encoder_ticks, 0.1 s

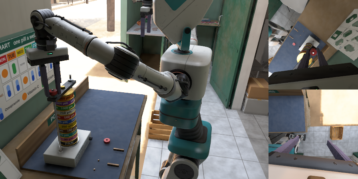R joints 166 53 -138 81 126 -115 17, 373 -414 1279, 0 0 -100, 0 -100 0, 128. L joints 144 51 -130 66 117 -108 154, 464 451 1213, 0 0 -100, 55 83 0, 31. Torso joints 386. Base. Camera -65 1078 1596, 29 -86 -43, -94 -33 3
3934,2646,477,2965,3477,739,2247,128,3692,2627,566,2804,3376,824,3804,31,386,0,0,2048

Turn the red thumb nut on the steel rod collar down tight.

3935,2646,477,2964,3477,738,2245,128,3679,2634,597,2808,3361,812,3495,0,386,0,0,2048
